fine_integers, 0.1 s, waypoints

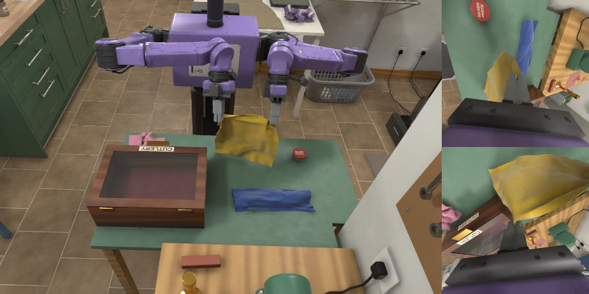R 421 24 233, 47 3 -88, 32 93 20, 2. L 421 211 230, 45 -1 -89, 89 -8 45, 2. Base. Camera 1200 9 931, -68 2 -73, -1 100 4
42122,2395,23294,5028,26098,1659,225,42079,21078,23042,20471,18839,4782,212,0,0,0

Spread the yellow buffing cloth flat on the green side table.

43520,4485,24773,5409,25452,1610,405,43467,23261,24677,19405,19258,5210,358,-1,-1,-2
